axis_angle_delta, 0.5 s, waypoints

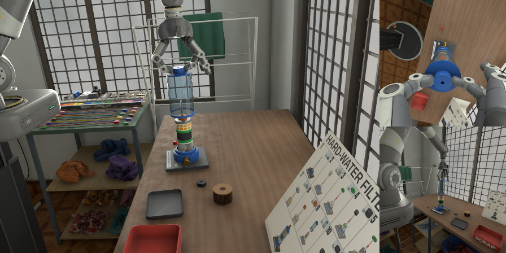R 574 240 1185, 0 0 -100, 91 42 0, 33, tips 0 -30 158, 30 95 176, 0 27 160, -30 95 176. Base. Camera 844 -839 1437, -21 90 -38, 98 19 -8

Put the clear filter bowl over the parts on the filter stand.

position: 0.0 0.0 -8.9; rotation: 0.38 -0.93 0.03 0.2; gripper: 1.9; thumb: 0.0 0.7 -0.2; index: 0.0 0.1 0.0; middle: 0.0 -1.1 -0.4; ring: 0.0 0.0 0.0
base: 0.0 0.0 0.0
